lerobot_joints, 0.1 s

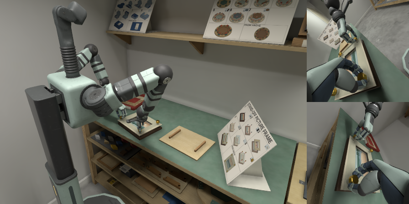R joints 118 27 17 131 -9 24 -78, 365 -101 929, 0 0 -100, 55 83 0, 21, tips 13 21 104, 20 53 105, 5 55 105, -8 35 51. L joints 121 24 11 126 -15 8 -89, 372 114 930, 0 1 -100, -33 94 1, 19, tips 14 -24 104, 20 -55 105, 4 -56 105, -8 -36 47. Torso joints 827. Base. Camera -277 -909 1617, 62 65 -43, 72 -69 -1
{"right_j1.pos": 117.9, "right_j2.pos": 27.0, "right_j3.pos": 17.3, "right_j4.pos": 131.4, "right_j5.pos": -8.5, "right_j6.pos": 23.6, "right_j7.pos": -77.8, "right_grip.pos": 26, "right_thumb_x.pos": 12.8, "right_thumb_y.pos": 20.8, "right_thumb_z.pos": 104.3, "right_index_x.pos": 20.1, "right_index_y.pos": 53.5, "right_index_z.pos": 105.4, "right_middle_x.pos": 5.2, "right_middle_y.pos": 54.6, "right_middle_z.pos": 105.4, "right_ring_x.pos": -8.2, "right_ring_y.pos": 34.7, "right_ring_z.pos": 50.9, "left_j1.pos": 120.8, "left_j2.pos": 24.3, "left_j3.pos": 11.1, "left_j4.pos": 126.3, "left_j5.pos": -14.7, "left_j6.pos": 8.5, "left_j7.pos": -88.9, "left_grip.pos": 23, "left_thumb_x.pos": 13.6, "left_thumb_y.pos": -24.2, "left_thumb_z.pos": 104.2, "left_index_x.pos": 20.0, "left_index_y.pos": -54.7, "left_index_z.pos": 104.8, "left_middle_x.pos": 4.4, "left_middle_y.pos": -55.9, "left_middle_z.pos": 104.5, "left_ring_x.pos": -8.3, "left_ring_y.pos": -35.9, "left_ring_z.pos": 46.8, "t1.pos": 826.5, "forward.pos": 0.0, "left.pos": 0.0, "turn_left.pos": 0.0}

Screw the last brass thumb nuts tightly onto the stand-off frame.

{"right_j1.pos": 116.3, "right_j2.pos": 24.1, "right_j3.pos": 21.2, "right_j4.pos": 135.9, "right_j5.pos": -0.9, "right_j6.pos": 41.3, "right_j7.pos": -56.8, "right_grip.pos": 5, "right_thumb_x.pos": 14.8, "right_thumb_y.pos": 34.0, "right_thumb_z.pos": 101.4, "right_index_x.pos": 19.1, "right_index_y.pos": 46.9, "right_index_z.pos": 103.9, "right_middle_x.pos": 5.2, "right_middle_y.pos": 47.6, "right_middle_z.pos": 103.4, "right_ring_x.pos": -8.7, "right_ring_y.pos": 34.7, "right_ring_z.pos": 49.8, "left_j1.pos": 120.5, "left_j2.pos": 21.0, "left_j3.pos": 10.4, "left_j4.pos": 119.1, "left_j5.pos": -16.1, "left_j6.pos": -8.3, "left_j7.pos": -100.2, "left_grip.pos": 4, "left_thumb_x.pos": 11.2, "left_thumb_y.pos": -40.4, "left_thumb_z.pos": 99.2, "left_index_x.pos": 19.2, "left_index_y.pos": -49.8, "left_index_z.pos": 102.9, "left_middle_x.pos": 4.6, "left_middle_y.pos": -49.3, "left_middle_z.pos": 102.1, "left_ring_x.pos": -9.1, "left_ring_y.pos": -35.6, "left_ring_z.pos": 47.1, "t1.pos": 826.5, "forward.pos": 0.0, "left.pos": 0.0, "turn_left.pos": 0.0}
